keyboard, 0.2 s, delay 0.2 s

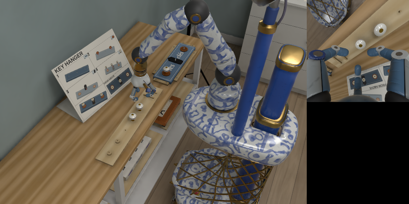R -52 1164 1183, 0 100 1, -100 -1 9, 50, tips 0 -33 134, 28 17 134, -28 17 134. Base. Camera 1265, 1 71 70, 100 -1 0

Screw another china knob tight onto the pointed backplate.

> a10 f11 s20 q13
